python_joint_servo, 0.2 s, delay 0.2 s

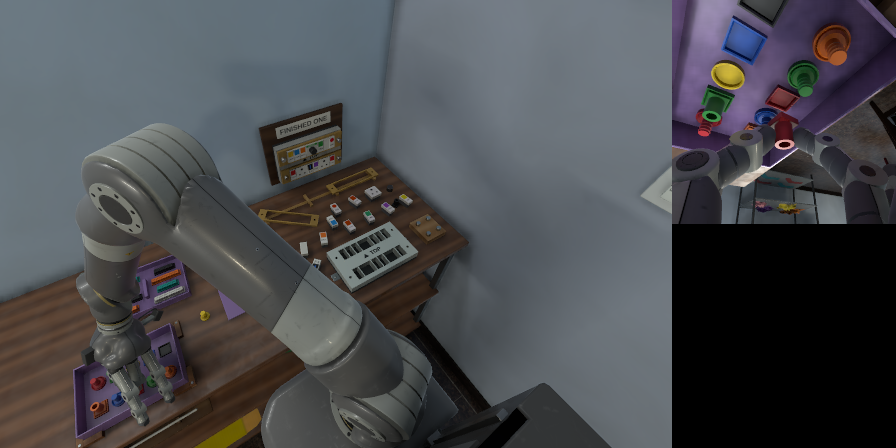R joints -27 43 12 105 22 42 150, 419 426 68, -25 38 -89, -88 -46 5, 14, tips 0 -19 176, 30 110 168, 0 18 179, -30 111 167. Torso joints 817. Base. Camera 5 114 842, 54 -36 -76, -55 -83 0
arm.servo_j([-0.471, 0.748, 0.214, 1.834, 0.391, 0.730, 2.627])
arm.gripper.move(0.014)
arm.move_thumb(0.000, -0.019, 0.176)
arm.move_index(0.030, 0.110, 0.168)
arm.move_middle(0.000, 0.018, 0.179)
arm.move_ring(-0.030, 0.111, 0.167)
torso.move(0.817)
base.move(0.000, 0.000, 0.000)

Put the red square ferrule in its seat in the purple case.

arm.servo_j([-0.506, 0.831, 0.176, 1.703, 0.264, 0.907, 2.615])
arm.gripper.move(0.000)
arm.move_thumb(0.000, -0.016, 0.174)
arm.move_middle(0.000, 0.011, 0.176)
arm.move_ring(-0.030, 0.111, 0.168)
